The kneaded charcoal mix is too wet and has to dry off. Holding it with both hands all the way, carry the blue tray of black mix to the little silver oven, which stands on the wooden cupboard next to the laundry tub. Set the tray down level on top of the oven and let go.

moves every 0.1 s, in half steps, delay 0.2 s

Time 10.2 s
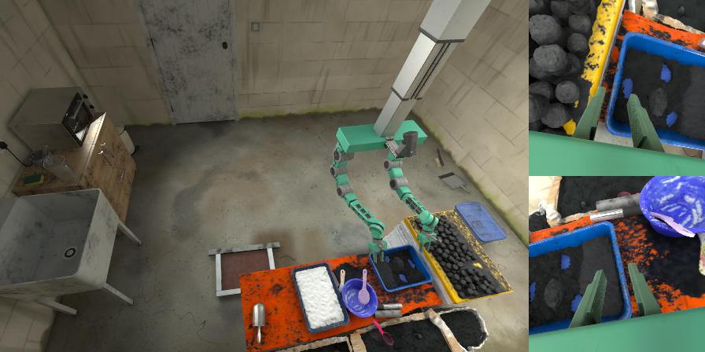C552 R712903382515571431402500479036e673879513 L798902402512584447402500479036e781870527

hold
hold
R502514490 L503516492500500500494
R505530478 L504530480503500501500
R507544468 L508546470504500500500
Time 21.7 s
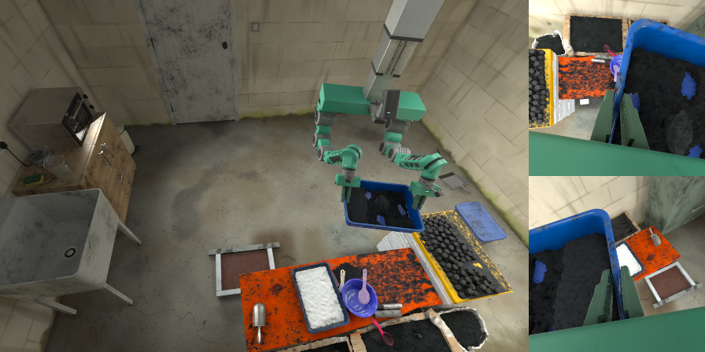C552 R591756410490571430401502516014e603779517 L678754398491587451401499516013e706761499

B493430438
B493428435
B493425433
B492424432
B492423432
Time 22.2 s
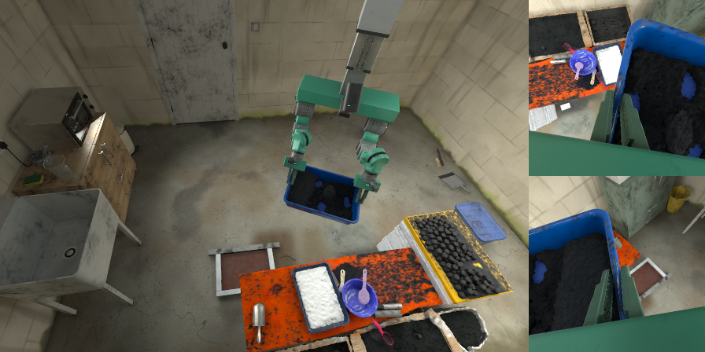C552 R527756437476571434407501536014e559779543 L610754408481587454407499536013e655761501

B492423431
B492423431
B492422430
B492422430
B492422430
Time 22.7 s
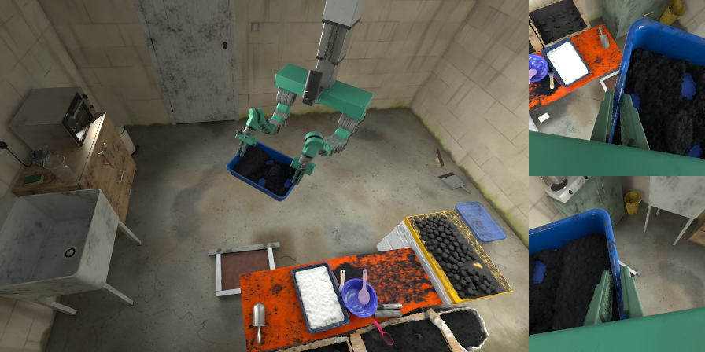C552 R461756487460571442418501558014e517779581 L534754438470587460418499558013e600761517

B492422430
B492424432
B492425433
B492426435
B493428436
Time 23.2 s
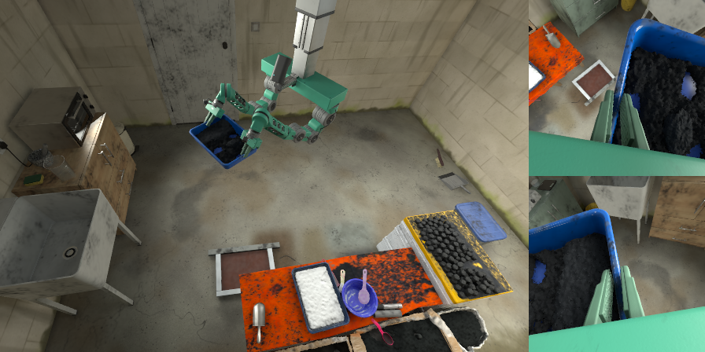C552 R409756551447571454435501576014e487779629 L468754486461587468435499576013e552761546

B493431438
B494434441
B494436443
B495439445
B495443449
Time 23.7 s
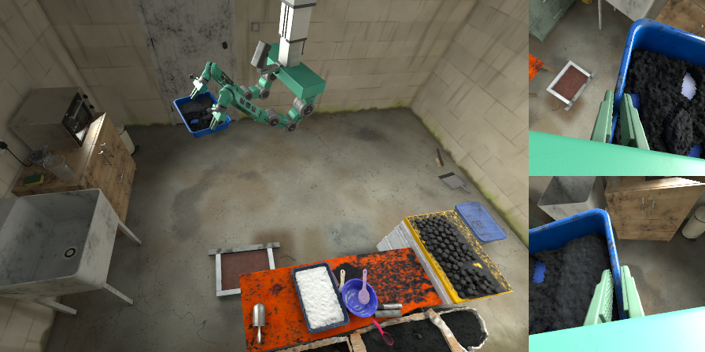C552 R378756618438571466454501589014e471779676 L420754541455587478454499589013e516761581

B495447453
B496450455
B497454459
B497458462
B497462466
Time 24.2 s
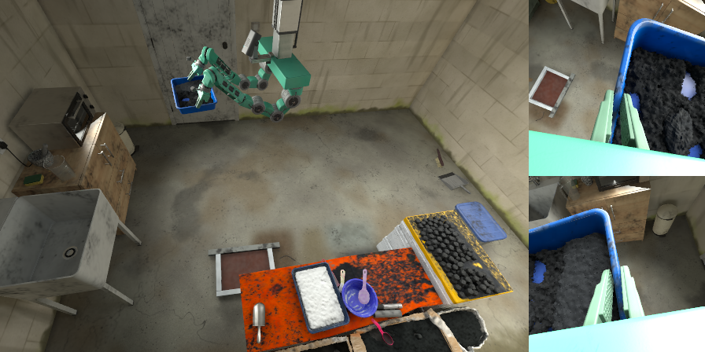C552 R364756673433571478469501595014e466779714 L393755590452587486470499595013e494761613

B498467470
B498471475
B499476479
B499481483
B499486487
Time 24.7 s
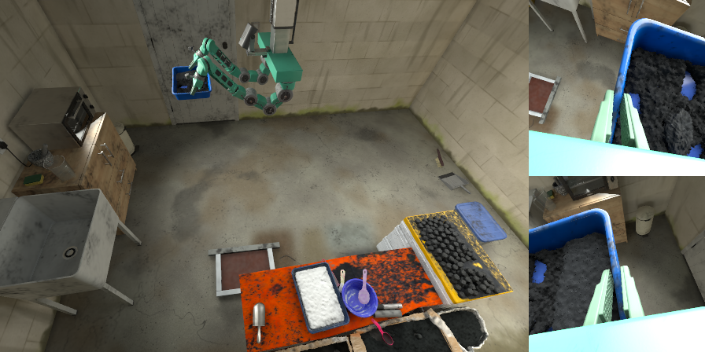C552 R361756709431571485480501598014e466779738 L380754623451587491480499598013e483761634

B499491492
B500495496
B502499499
B506500500
B511501500
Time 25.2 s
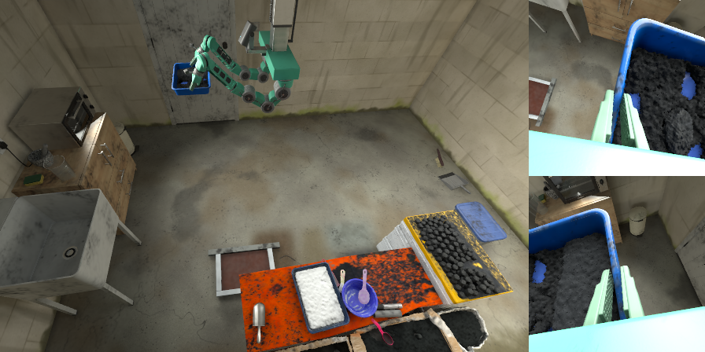C552 R361756716431571487482501598014e467779744 L378755630451587492482499598013e481761640

B517501500
B522501500
B527501500
B531501500
B536502500
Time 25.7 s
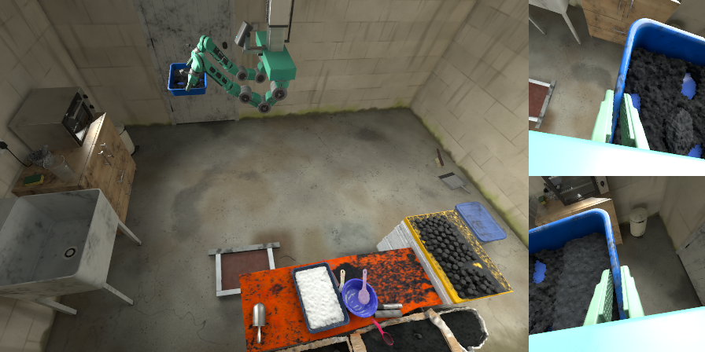C552 R352756714431571486482501598014e458779741 L369755627451587492482499598013e472761638

B540502500
B545502500
B549502501
B553503501
B556503500
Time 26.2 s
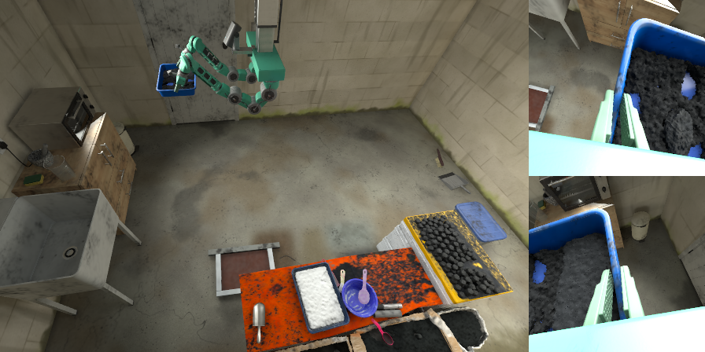C552 R328756708431571486482501598014e436779736 L345754622451587492482499598013e451761633

B560503500
B564503500
B567503501
B569504501
B570504500
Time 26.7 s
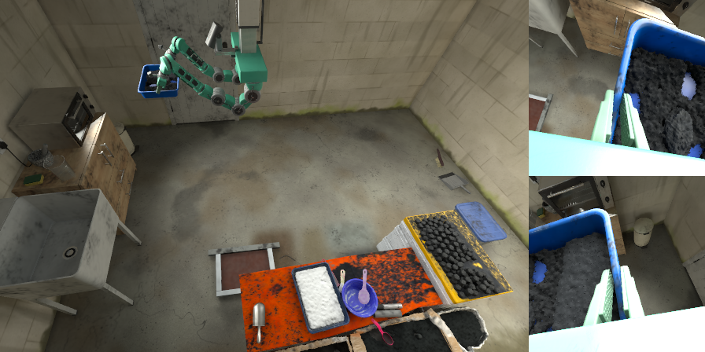C552 R296756700431571486482501598014e405779729 L313754614451587492482499598013e420761625

B573504500
B575504500
B577504501
B578504501
B579504501
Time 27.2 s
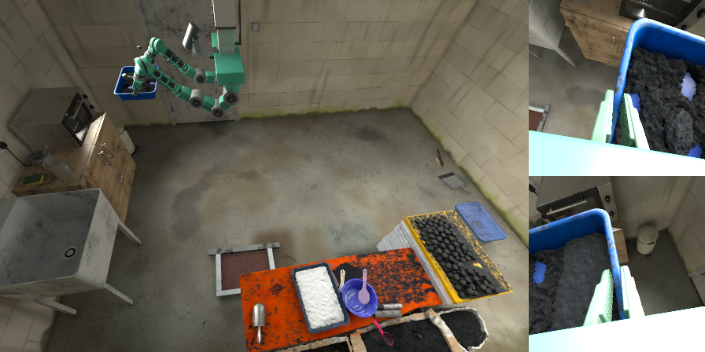C552 R262756692431571486482501598014e368779720 L280754606451587492482499598013e383761616

B578504500
B578504500
B578504500
B578504501
B576503501
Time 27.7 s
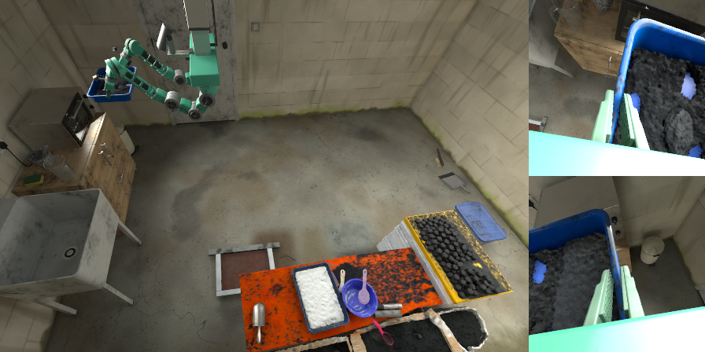C552 R223756682431571486482501598014e328779710 L241755596451587492482499598013e343761606

B575503501
B573504500
B571504500
B568503500
B567503501
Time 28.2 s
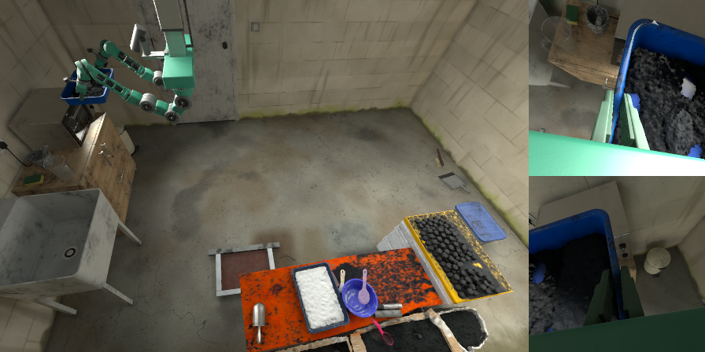C552 R181755671431571486481501598014e291779701 L199754585451587492482499598013e306761597

B564503501
B560503500
B556503500
B553503500
B549503500
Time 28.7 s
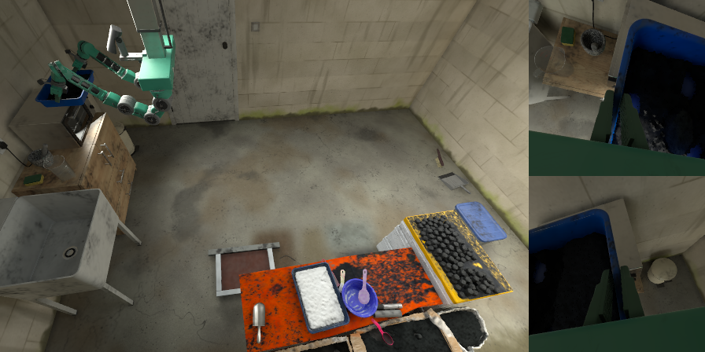C552 R153756665431571486481501598014e259779693 L171754579451587492481499598013e274761590

B545502500
B526502501
B508502501
B498502500
R508504503 B498502500
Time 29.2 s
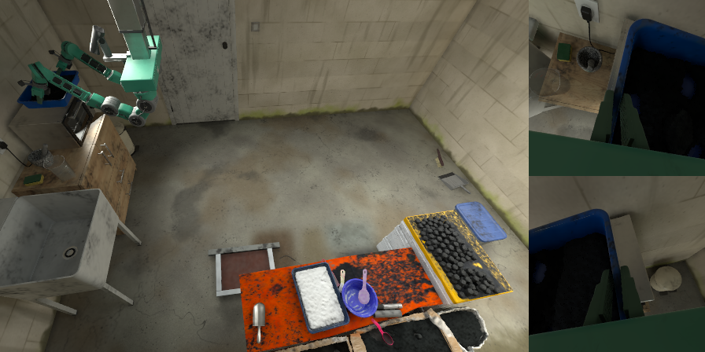C552 R136755660431571486481501598014e242779689 L155754574451587491481499598013e257761585

hold
B500501500
hold
hold
hold
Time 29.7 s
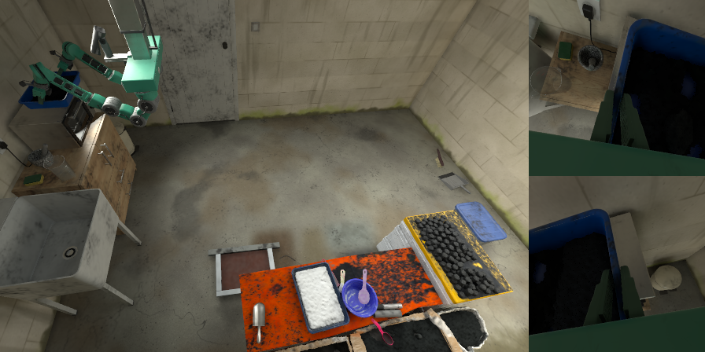C552 R137756659431571486481501598014e243779688 L156755573451587492481499598013e258761584

hold
hold
R500498500501500502500 L500496500500500500500
hold
R496498500 L496498500
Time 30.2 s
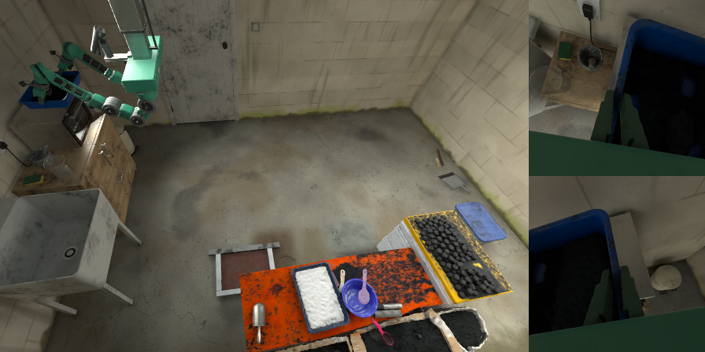C552 R137756659431571486481502598014e243779688 L155754573451587492481499598013e258761584

R483500501 L482502500
R465508501504500500500 L465508501497500499500
R448514502 L448516502
R435520504 L433520503
R423524505 L419524502
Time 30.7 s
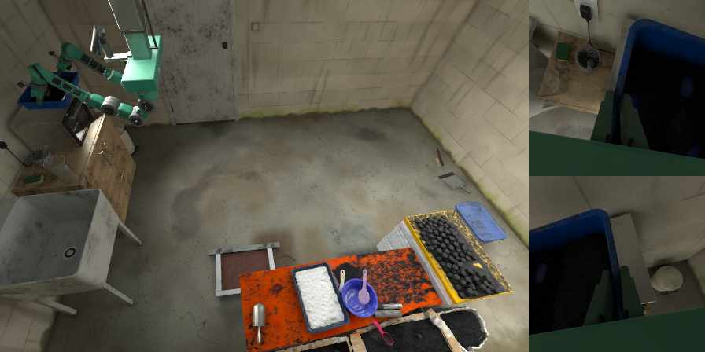C552 R129758659431571486481502598014e240778688 L148757574451587492481498598013e255759584

R413530503504502503500 L410530502498502501500
R411540504 L409538503
R418550505 L416548504
R441558506 L438556505
R461560503 L459558502
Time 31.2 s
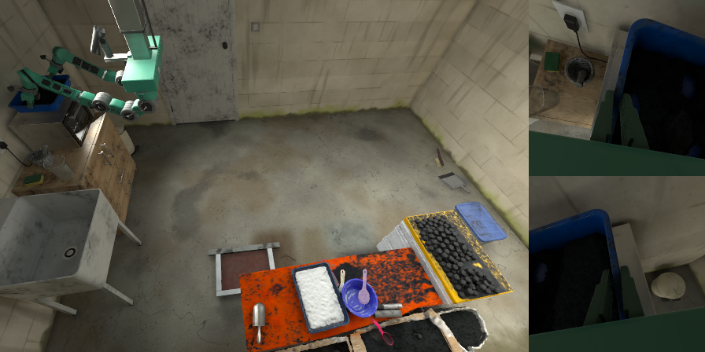C552 R109769660431571486482502598014e232773689 L126768574451587493482498598013e245751585

R480556500 L478554499
R491546500 L488544499
R496528502 L496528500
R498516501 L498516501
R498510501 L498510501497500499500
